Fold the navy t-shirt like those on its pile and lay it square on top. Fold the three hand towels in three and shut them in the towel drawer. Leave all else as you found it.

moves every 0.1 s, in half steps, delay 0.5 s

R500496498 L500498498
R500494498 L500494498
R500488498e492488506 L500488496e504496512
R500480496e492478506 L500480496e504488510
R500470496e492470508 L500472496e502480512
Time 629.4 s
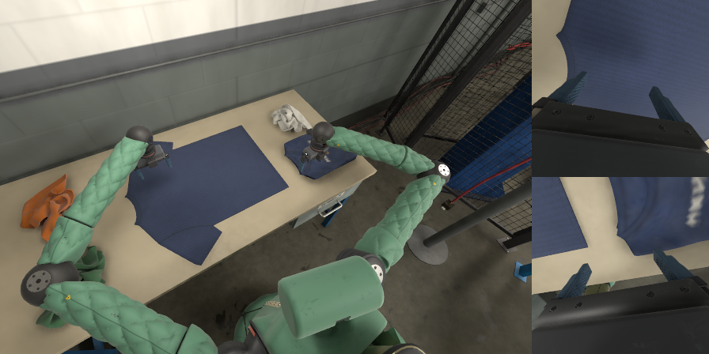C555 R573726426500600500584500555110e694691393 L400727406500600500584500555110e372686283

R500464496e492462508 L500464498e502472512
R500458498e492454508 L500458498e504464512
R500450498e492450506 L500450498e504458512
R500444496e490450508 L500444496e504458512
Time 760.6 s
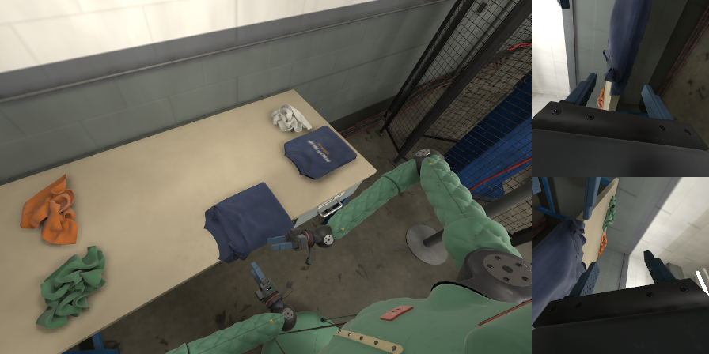C555 R523724327401501483508417444079e677675395 L509757315445509583505600493081e430713221

R543544529474542507500e499550474
R547546524476542505500e499548474
R549544520480540503500e499542476
R551542514482536503500e499538476
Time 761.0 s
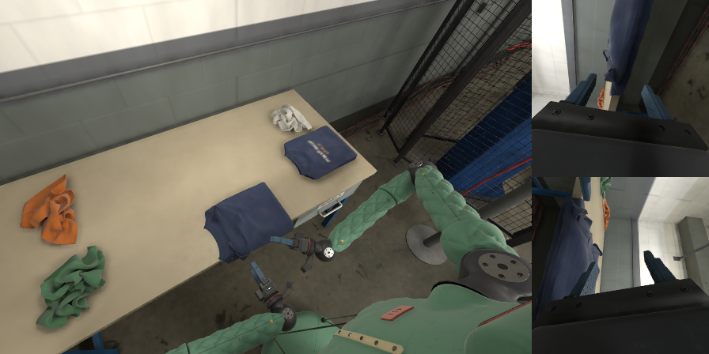C555 R526730335402493517501406466079e677687390 L509757315445509583505600493081e430713221

R552542510484534503500e501536476
R550536506486532500500e501534476
R546532502488530500500e499532478
R544530501490526500500e499528480
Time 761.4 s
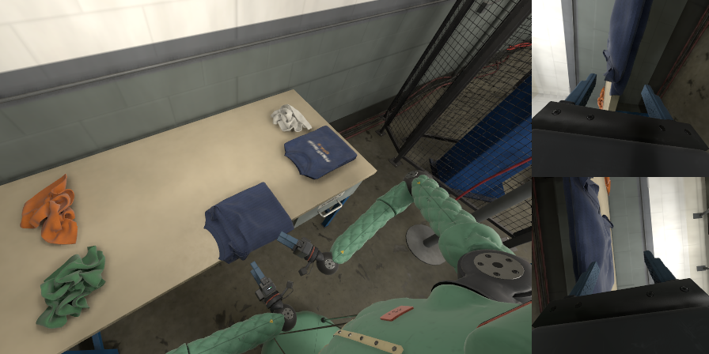C555 R535740342412495547497401485079e678697385 L509757315445509583505600493081e430714221

R540526499492522498500e501522484
R536522499494520498500e500518486
R530518497496516500500e500516488
R524514495496514500500e500514490
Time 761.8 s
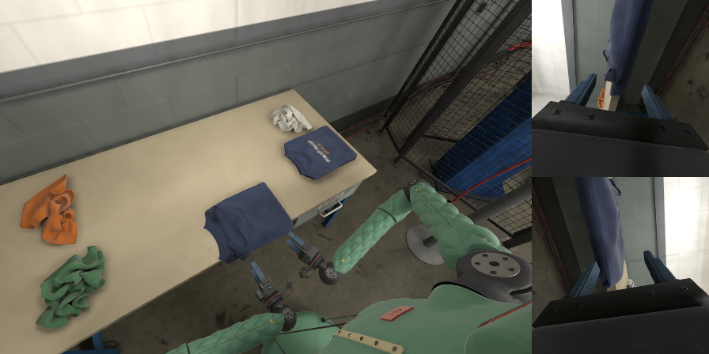C555 R547750345428503570496400499079e679705380 L509757315445509583505600493081e430713221

R518508497498510498500e498508494
R510502498
R504502498500502500500
hold
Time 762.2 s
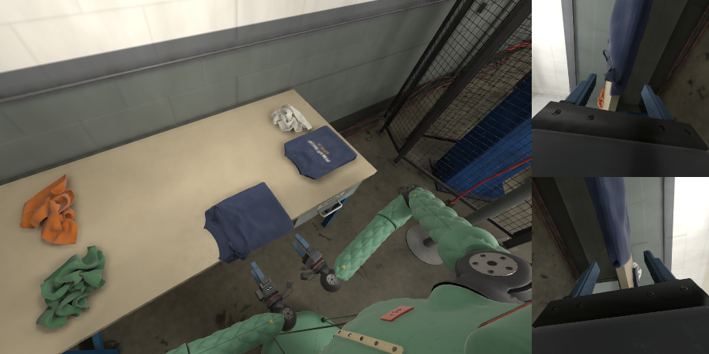C555 R554755345439507579495400505079e679710376 L509757315445509583505600493081e430713221

hold
hold
R498496500500500500503 L498498502502500500500
R496496504500500500505 L496498506502500500503
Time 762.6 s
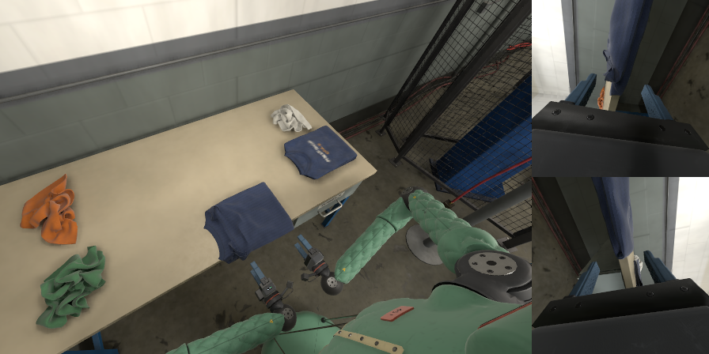C555 R558758345445509583495400507079e679711374 L509757315445509583505600493081e430713221

R490496512 L490498514
R485496521502500502504 L487496520502502500507
R479494527502502502500 L483496529502502502500
R475492531502502502504e480492513 L481498533502502502504e491486518
R473492533e479490517 L479496533502502502500e491484520
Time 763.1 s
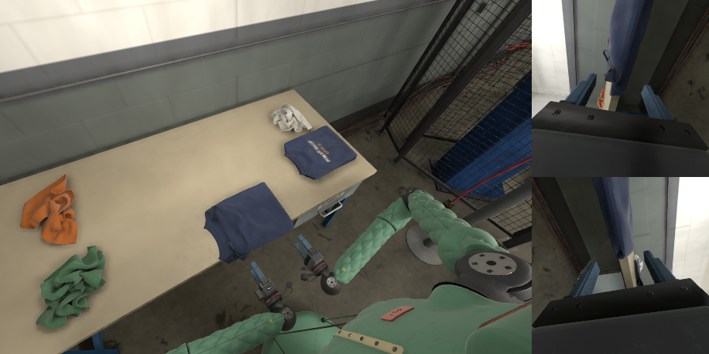C555 R558758345445509583495400507079e679712374 L508757315445508583505600493081e430713221

R475494533502502502504e482492513 L479496533502502502505e493486516
R475494531502502502500e484494511 L481496535502502500500e494488514
R477492531502502502503e484492511 L483496533502502500500e494490514
R479492529 L483496529504502502500e496490512
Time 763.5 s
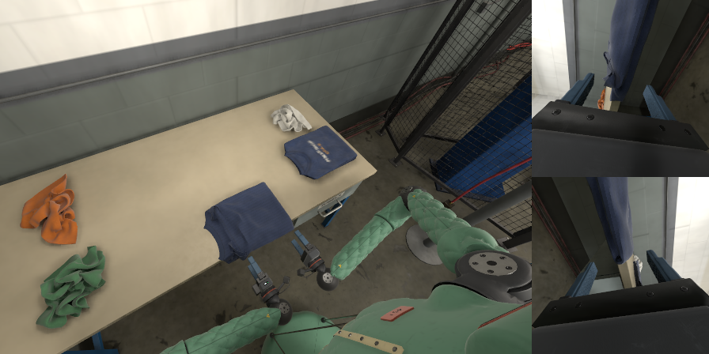C555 R554758350446507584496400506092e678711375 L505757321446507584504600494092e429712222

R481494523502500500500 L485498525502502502503e496492512
R486496514502500500500 L491498516e496494510
R492498508 L494498510500500500500
R498496504
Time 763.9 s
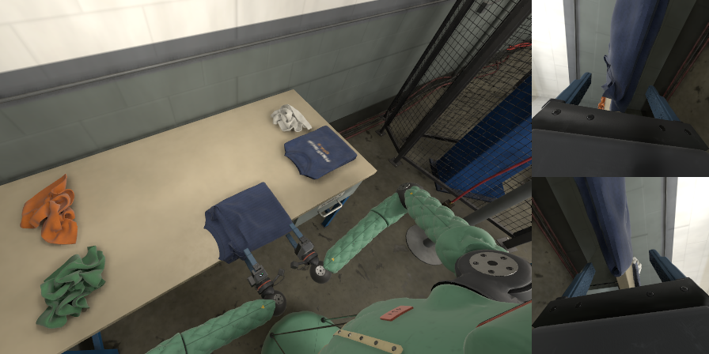C555 R548757358447505584498400505099e674710377 L501757329447505584503600496097e428709225

hold
hold
hold
R500498498
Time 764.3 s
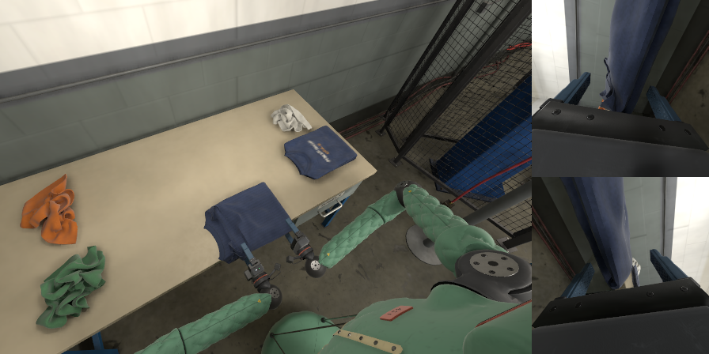C555 R545756362447504585498400504099e672709379 L498757333447504585502600497100e427708227

hold
hold
R500498500
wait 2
R502498498
hold
R502498498500500500497 L500496498500500500497
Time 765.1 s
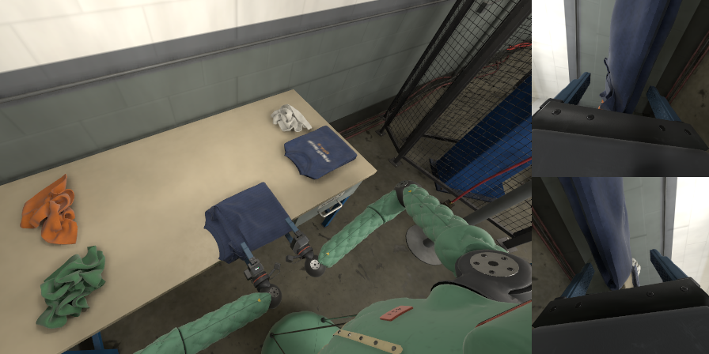C555 R545756363447504585498400504099e672708379 L498757334447504585502600497100e427708227

hold
R502496496502500500490 L502498496
R502496494 L504498494502500500490
R502498494500500500484 L504496494502500500473
R502498494 L504496494
R504496494500500500484 L504496494500500500484
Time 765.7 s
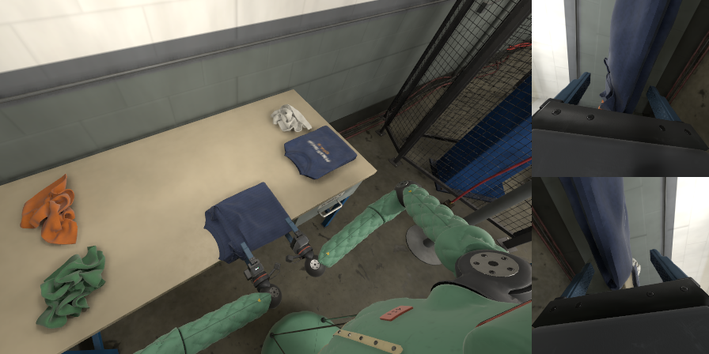C555 R545756363447504585498400504097e672708379 L498757334447504585502600497100e427708227

L504496494
R502496496500500500486 L504496496500500500487
L502496496
R502498498500500500486 L502496496500500500490
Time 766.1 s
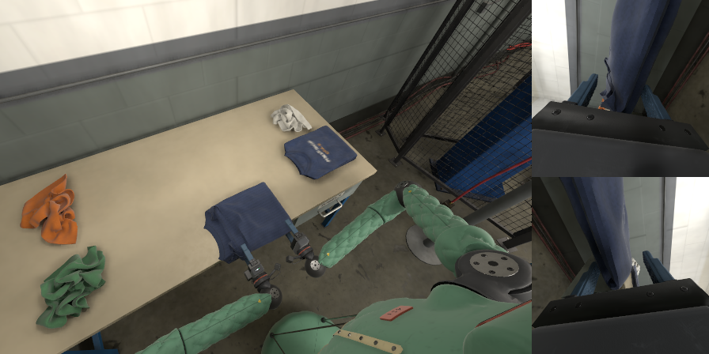C555 R545756362447504585498400503070e672709379 L498756333447503585502600498070e427708227

L502496496500500500490
L502496498500500500495
R500496498
hold
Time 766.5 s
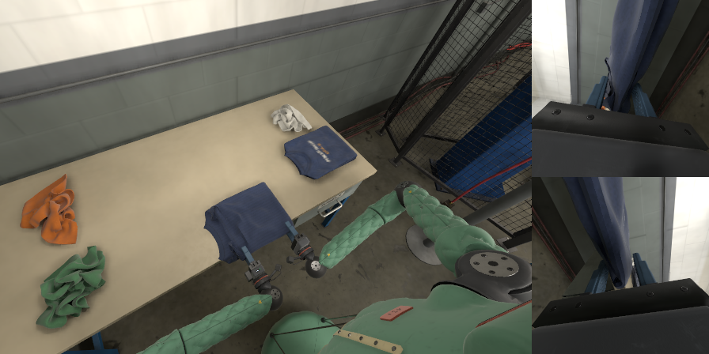C555 R545756362447504585498400503040e672709379 L499756332447503585503600498041e427708227

hold
hold
hold
hold
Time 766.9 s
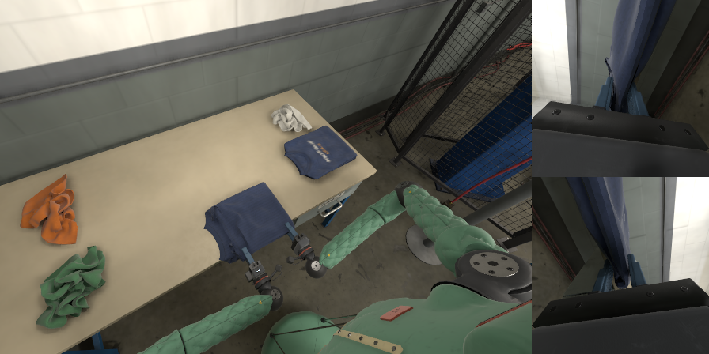C555 R545756362447504585498400503026e672709379 L499756332447504585503600497026e427708226

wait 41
R502498498500500500490 L500496498500500500490
R500496500500500500490 L498496500500500500490
R498496500500500500490 L498496504500500502490
R498496502500500502492 L498496504
R500498502500500502492 L496496504
R500498502500500500492
R500496500500500500495 L498498502
R500496498502500500495 L500498500500500500490
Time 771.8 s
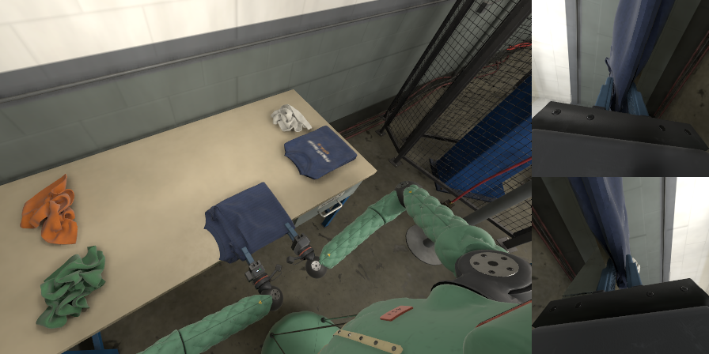C555 R545756362447504585498400503017e672709379 L499756332447504585503600497026e427708226

R500498498 L500498500500500500492
R500498500500500500500 L500498500500500500492
L500498500500500500494
L500498498500500500494
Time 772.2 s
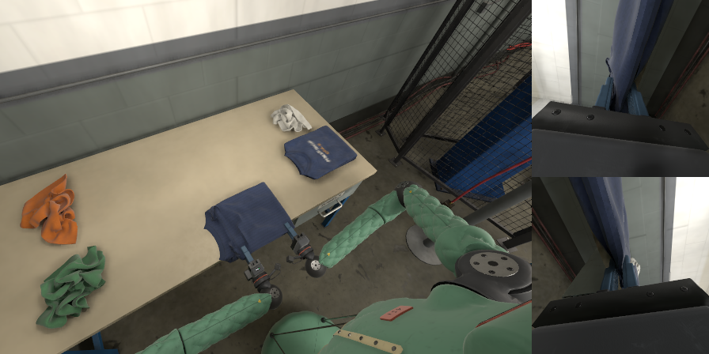C555 R545756362447504585498400504009e672709379 L498755333447503585502600497022e427708227

L500498498502500500495
L500498498502500500495
L502498498500500500495
hold
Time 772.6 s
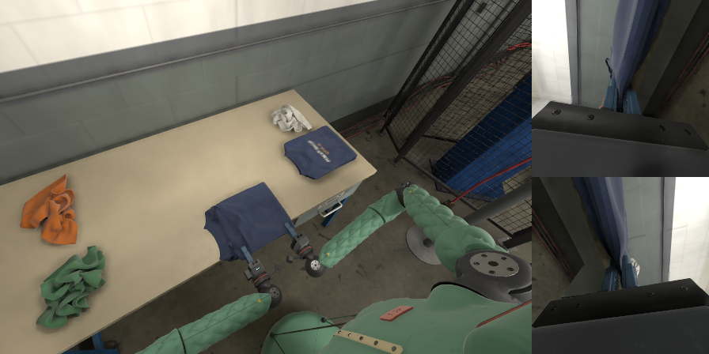C555 R545756362447503585498400503007e672709379 L498755334447503585502600497011e427708227

hold
hold
R500496498 L500496500500500498500
R500494500498500498500 L498492500498500498500
R498490502496500496500 L498488502496500498500
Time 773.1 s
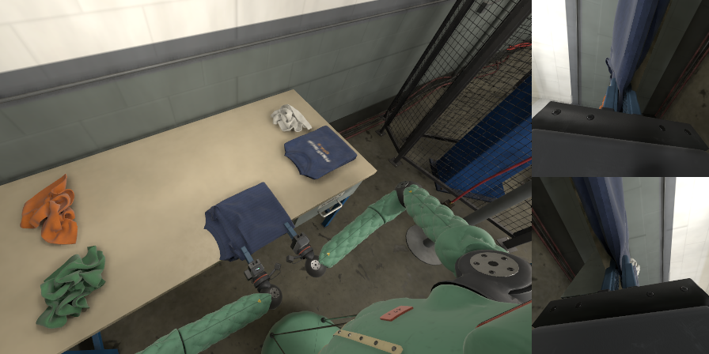C555 R545755362447504585498400503007e672709379 L498755333447503585502600497010e427708227

R498484502494500496500 L498486504496500496500e490484506
R496480504492500496500 L496480506492500494500
R494476508490500494500 L494476506490500492500
R494472508488500492500e499476516 L494470508488500492500
R494466508484500491500 L496466508486500490500
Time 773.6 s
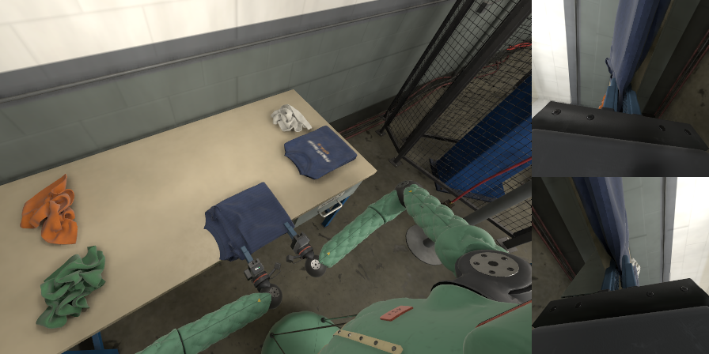C555 R545755363447505585497400504007e673708379 L498755334447505585503600496010e427707226

R494462508484500491500 L494462508484500489500
R494460508484500489500 L492462508484500489500
R494460506482500489500 L494460506482500489500e482466509
R494456506482500489500 L498458504482500489500e480464513
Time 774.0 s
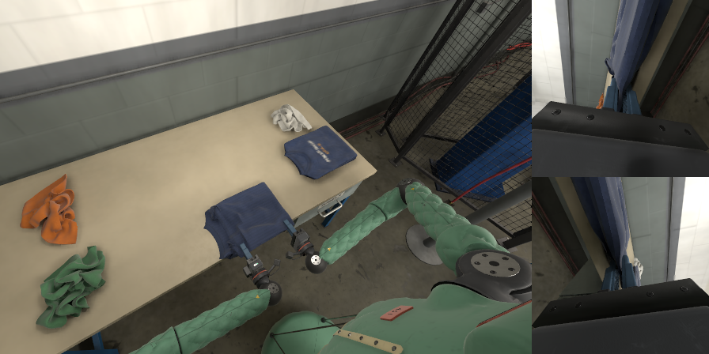C555 R544751364448513584493401511007e673706381 L497751335448513584507599489010e425704227

R498458504480500487500 L498456502480500487500
R498456502477500485500e495462522 L498454502477500485500
R498454502475500485500e493460522 L500454500475500485500
R498454502475500485500e493460522 L500454500475500485500
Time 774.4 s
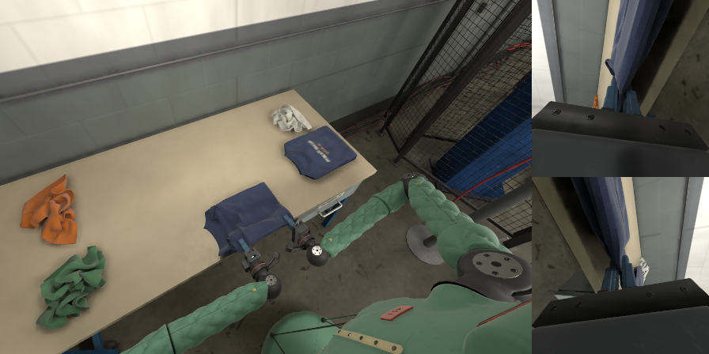C555 R542744366449527582485404523007e674700384 L495744337449527582515596478010e421699227

R500456500475500485500e493462520 L500456500475498485500
R500454500475500485500e491462520 L500454500475498485500
R500454500476500487500e489462518 L500454500475500485500
R500454502477500485500e487460520 L500454500475500485500
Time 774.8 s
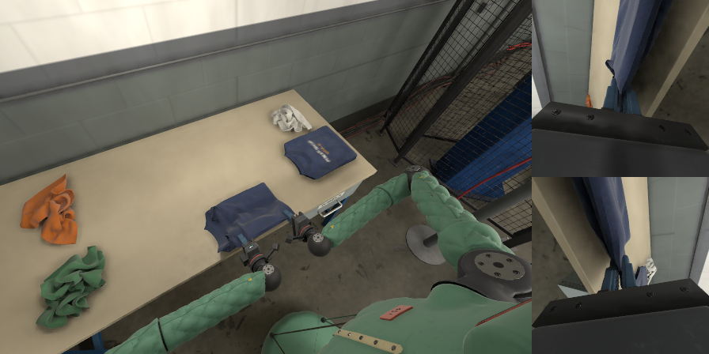C555 R542736367452542577478409535007e674693388 L495736338452542577523591465010e418691228

R500452500477500485500 L500452500477500485500
R498452498475500485500 L500454498477500485500
R500452498475500485500 L500452498475500485500
R500452500475500485500 L500450500475500485500
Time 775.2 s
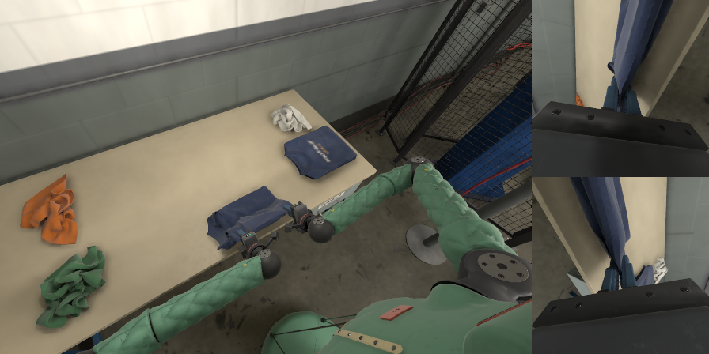C555 R541726368458562566467422552007e673685392 L494726339458562567534579448010e415683231

R502452500475500485500 L502452498475498485500
R502452498475500485500 L502452498475498485500
R502454496477500485500 L504454496477500485500
R502452496477500485500 L502452494477500485500e497466518
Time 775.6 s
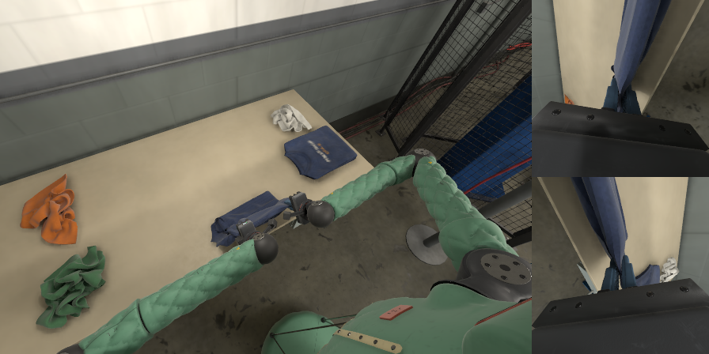C555 R541716368466576554459436565007e671677396 L494716339466576555541565436009e412675234

R502450494477498485500 L504452492477500485500e497466518
R504452492477498485500 L506452492477498485500
R506452492477500485500 L506452492475498485500
R506452492477500485500 L506452490478500487500
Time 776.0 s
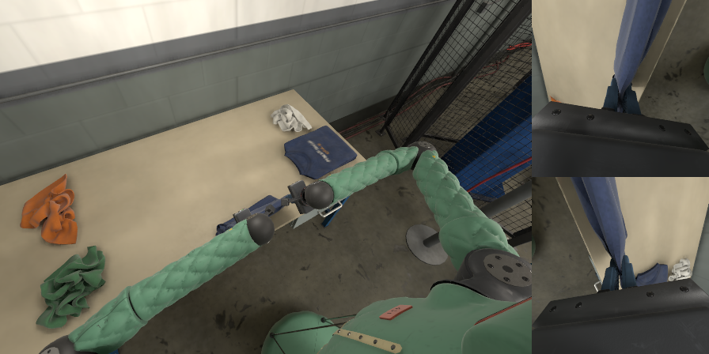C555 R541708368473587542454450573007e668670399 L494708339474587542547550427009e411668238

R506454490478500487500e480476509 L506452490478500487500
R506456490480498487500 L508454490480500487500
R506460492482500489500 L508462490482498489500
R504466492484500491500e484472507 L506468490484498491500
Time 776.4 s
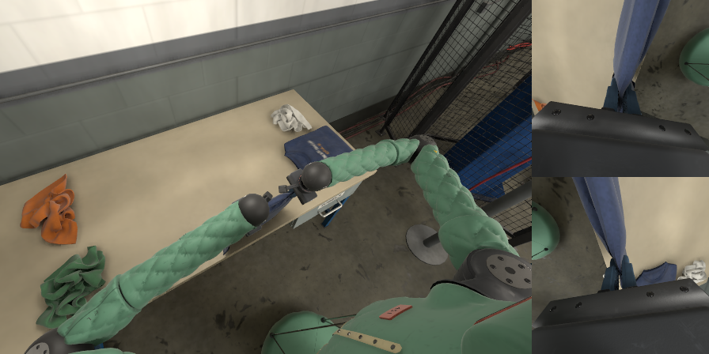C555 R541697367484596525448471580007e665664402 L495697338485596525553529420009e410661242

R504474494488500490500e488462508 L504472492488500490500e500482510
R504478494492500492500e490468506 L502478494492500492500e498474506
R502484494494500496500e492484504 L502484494494500496500e498472504
R502490496496500498500 L502490496496500498500e498478504
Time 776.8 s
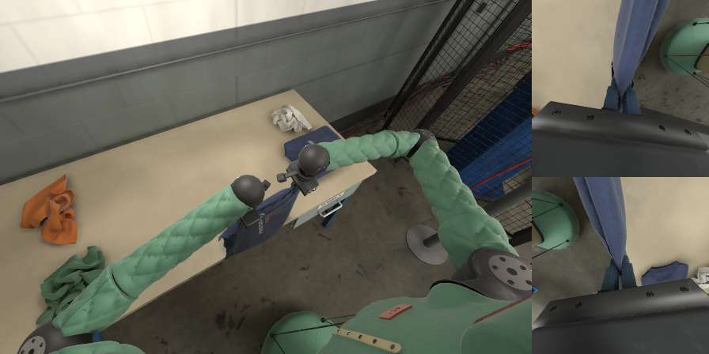C555 R542689366493599511446486583007e661659404 L496688336493599511554513417009e410656246

Le500488504
R502496498498500498500 L502496498
hold
hold
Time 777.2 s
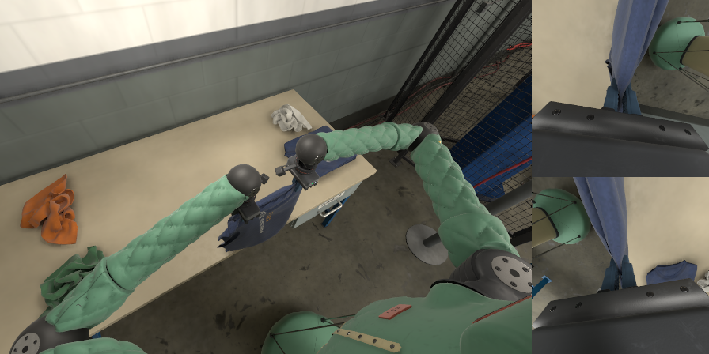C555 R543683365499600502445498584007e660652405 L497683335500600502555502417009e410652247

hold
hold
L502496498
R502496496
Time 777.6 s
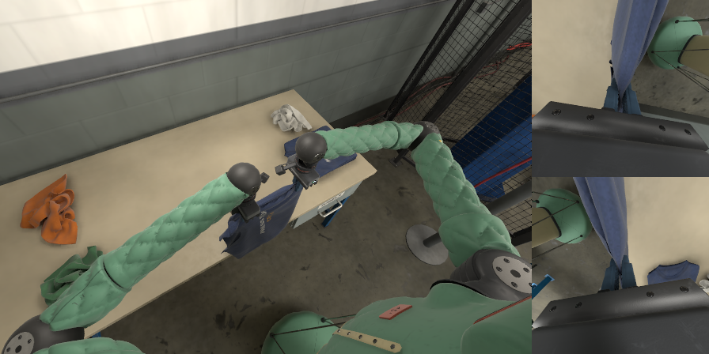C555 R543682365500600500445500584007e660651405 L497682335500600501555500417009e409648247

L502496498
hold
hold
hold
hold
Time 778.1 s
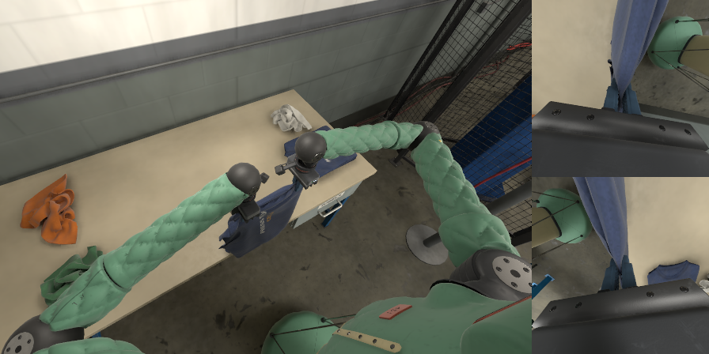C555 R543682365500600500445500584007e660651405 L497682335500600501555500417009e409648247

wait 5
B500498500
B502494500
B504488500
L504498502498500500500 B505481500
B507474500
B509468500
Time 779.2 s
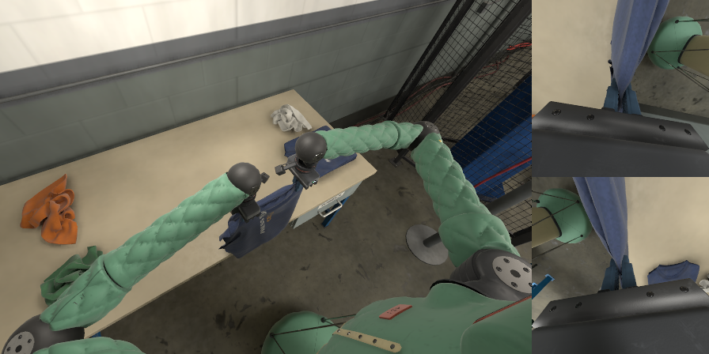C555 R543682365500600500445500584007e659650405 L497682335500600501555500417009e409648248

B510463500
B511458500
B513452500
B514448500
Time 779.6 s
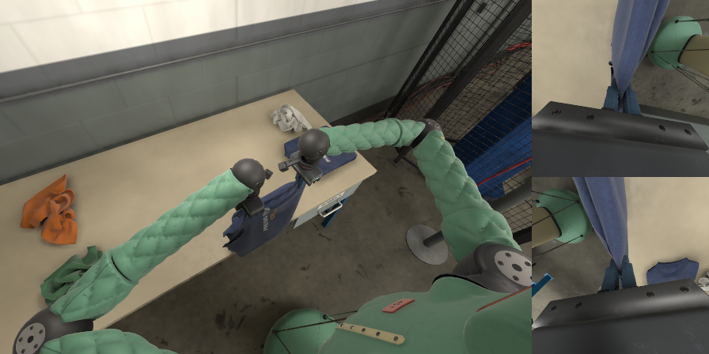C555 R547682369501600500445500584007e663651409 L501682339500600500555500417009e413648252

B516443500
B516441499
B517439499
B517438500
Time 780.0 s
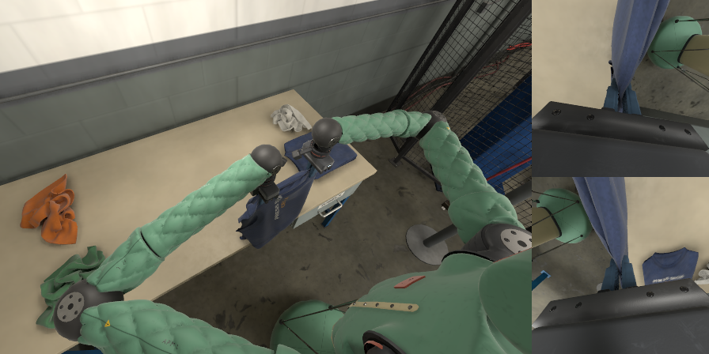C555 R559682382500600500445500584007e674651421 L513682353500600500555500417009e424648264

B517438500
B517435500
B517438500
B517440499
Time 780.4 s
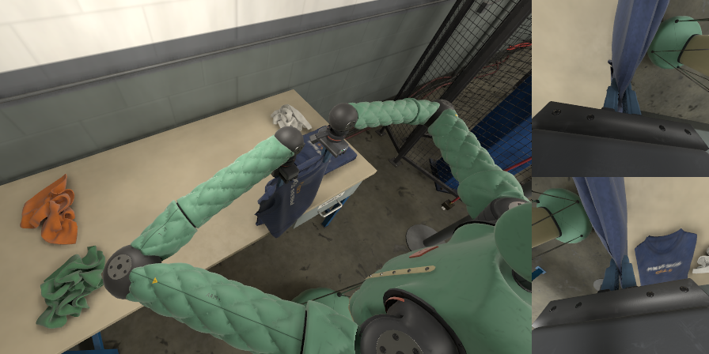C555 R576682402500600500445500584007e690650439 L530682372500600500555500417009e440648282

B517440499
B515444500
B514449500
B513453500
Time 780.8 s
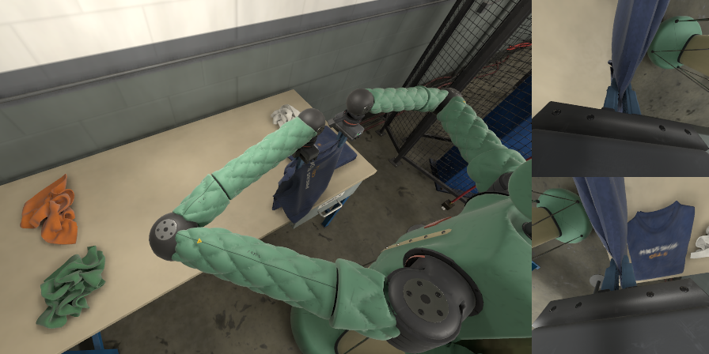C555 R594682422500600500445500584007e708650460 L548682393500600500555500417009e458648303

B512457500
B510462500
B508469500
B507475500
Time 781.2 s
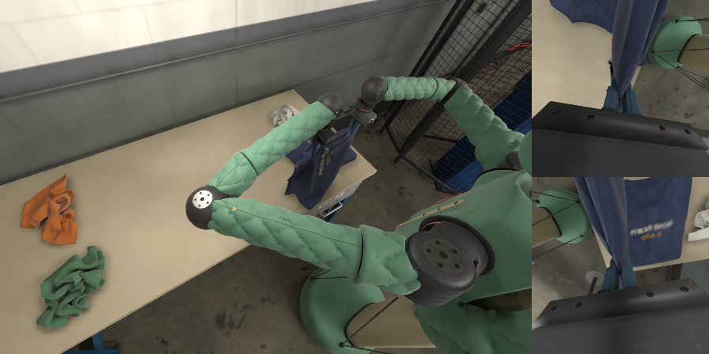C555 R610682440500600500445500584007e726650480 L564682410500600500555500417009e475648323

B505481500
B503488500
B502495500
hold
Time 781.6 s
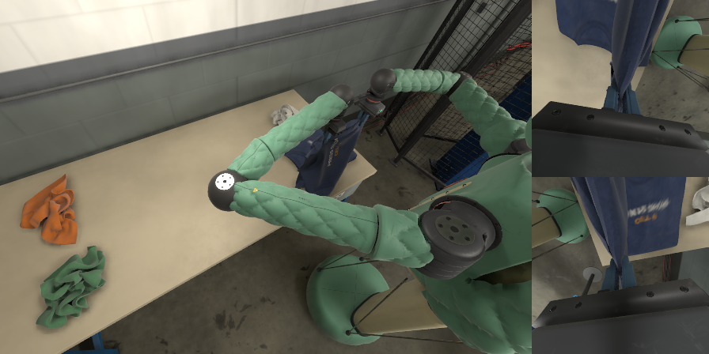C555 R622682454500600500445500584007e738650494 L576682424500600500555500417009e488648337

hold
hold
hold
hold
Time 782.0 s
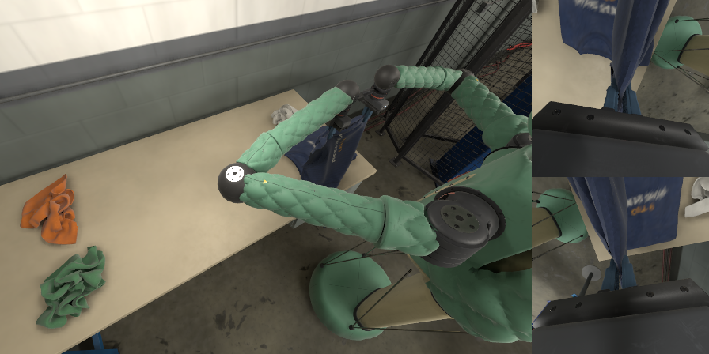C555 R628682461500600500445500584007e744650501 L582682431500600500555500417009e494648343

L502498498
hold
hold
hold
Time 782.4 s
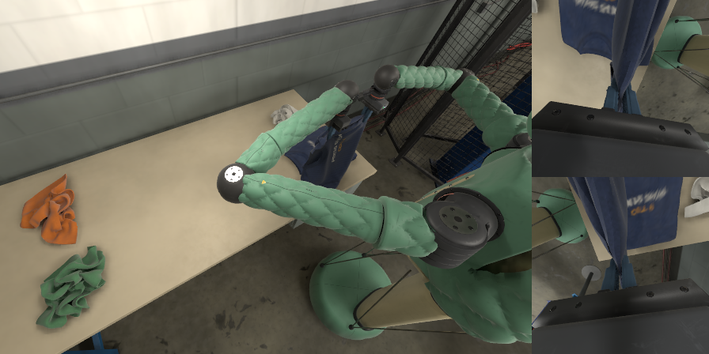C555 R628682461500600500445500584007e744650501 L582682431500600500555500417009e494648344

hold
hold
R502492498 L502492498
R502488498 L502486498
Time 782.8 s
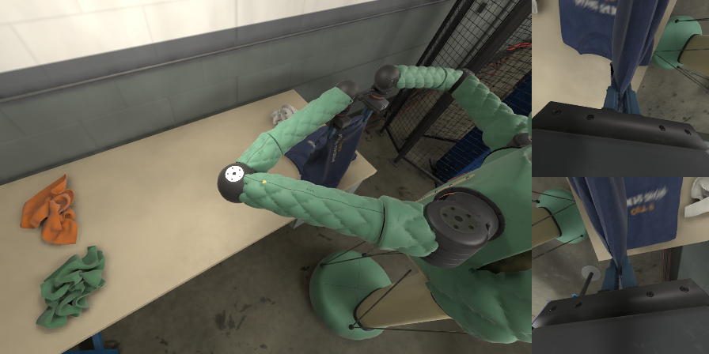C555 R628682461500600500445500584007e744650501 L582682431500600500555500417009e494648344

R502478498 L502478500
R502470500 L502470500
R502458502e500464506 L504458502
R504450506e502442506 L504450506e500456514
R504442508e502448504 L502442508e501434516
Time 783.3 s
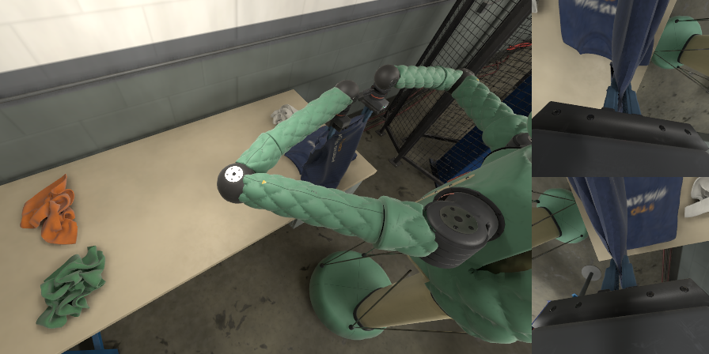C555 R628682461500600500445500584007e744650501 L582682431500600500555500417009e494648344

R502438510 L502436510e505446518
R500436514500498500500e496462502 L502436514e505464520
R499442516e502444500 L499442516e507470522
R499444518e504448500 L497444518e509456520
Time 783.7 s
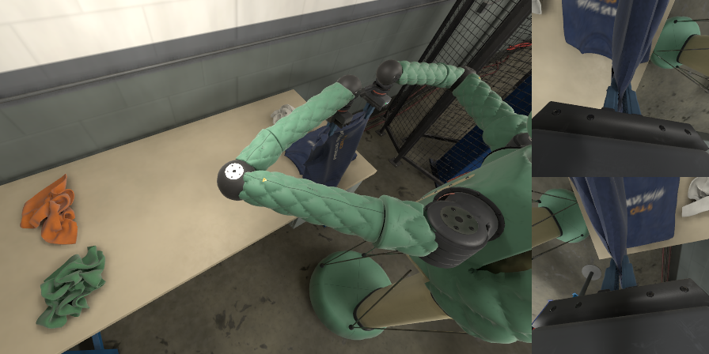C555 R628676461500600500445500584007e744646502 L582676431500600500555500417009e494645345

R499444518 L497444518e506440512
R499450518 L499448520e509452516
R497452520 L499454522
R493454526e496470500 L495456526
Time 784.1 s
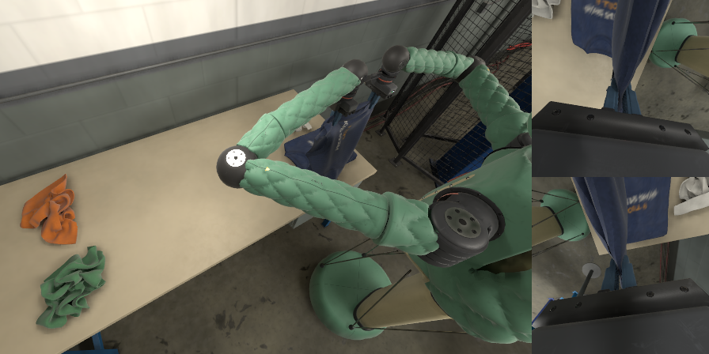C555 R629664464500600500445500583007e745635502 L583664434500600500555500417009e494633348

R491458530e498456498 L491458530e513462520
R489458534e494464498 L487458534e513448516
R487458538e486480500 L485458539e515460522
R483464543e480492503 L485464543e515484530
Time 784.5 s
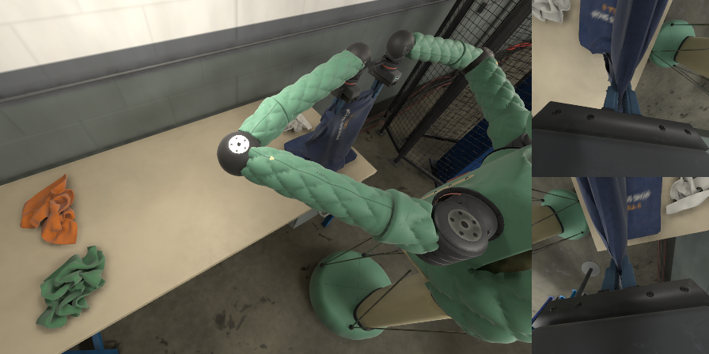C555 R628654468500600500445500583007e746626502 L582654438500600500555500417009e496622350

R480466549e482476501 L482464549e517490533
R478466553e482458497 L478466553
R480468553e480470499 L478470551
R480472549e474490503 L480472549
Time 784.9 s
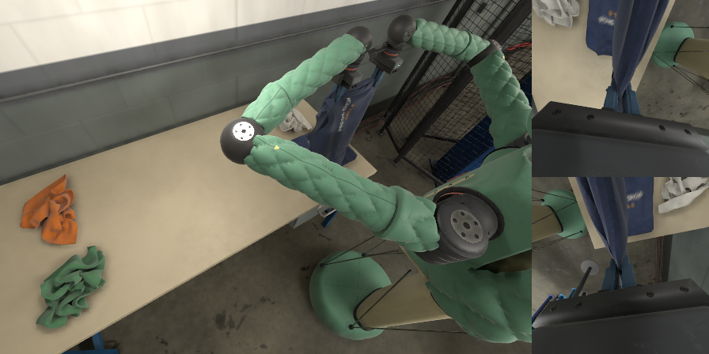C555 R626644476500600500445500583007e746617501 L580644446500600500555500417009e498613354

R479478543e472496503 L482478545
R483482537e472500503 L483484537e517484525
R487486526 L487488526e514468514
R491488516 L493486516e512472512
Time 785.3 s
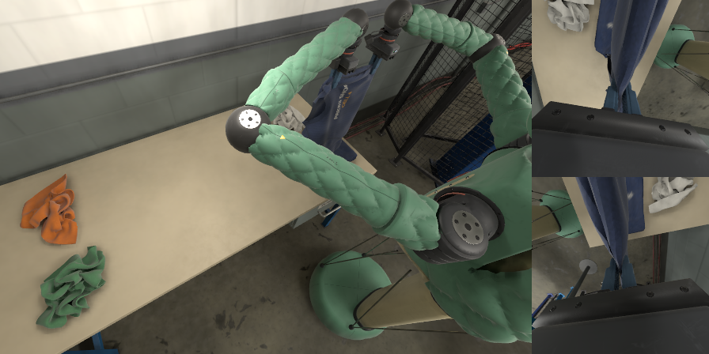C555 R622638487500600500445500583007e744611501 L576637457500600500555500417009e501608359

R496492508 L496492506
L498494502
hold
R498498496
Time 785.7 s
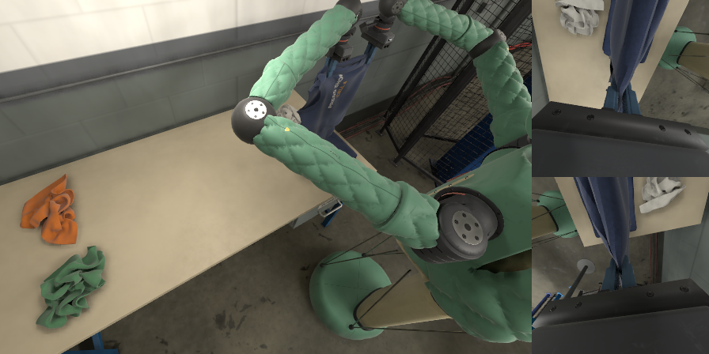C555 R618633497500600500445500583007e741608501 L572634467500600500555500417009e504605364

hold
hold
hold
hold
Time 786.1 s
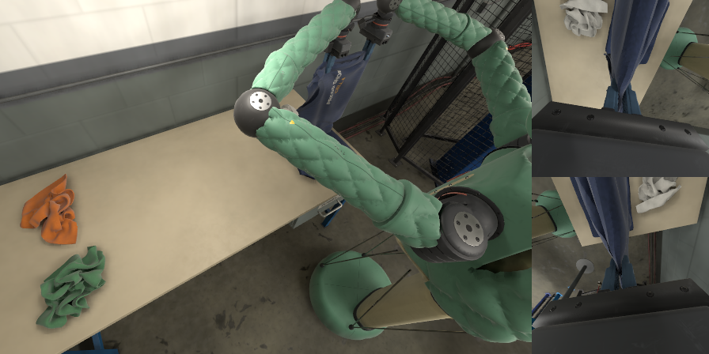C555 R617632500500600500445500583007e740608501 L571632470500600500555500417009e505600364

hold
hold
hold
hold
